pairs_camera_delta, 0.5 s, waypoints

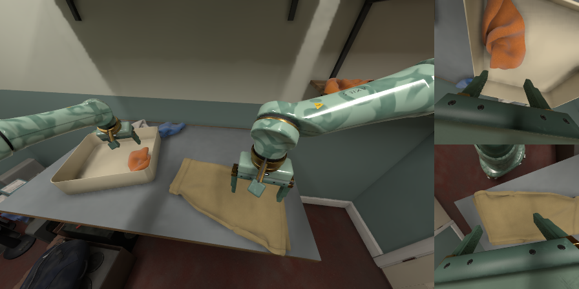R 106 128 392, 0 77 64, -97 -15 18, 110. L -395 -7 643, -7 46 89, -98 15 -15, 77. Base. Head 0 40. Camera 552, 0 -77 -64

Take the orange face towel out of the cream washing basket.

R: position x=+0 y=+0 z=+0 rotation rx=+0.0 ry=+0.1 rz=+0.1 | L: position x=+7 y=+63 z=+58 rotation rx=-7.7 ry=+2.3 rz=+0.4 | base forward=+0 left=+0 turn_left=+0.0
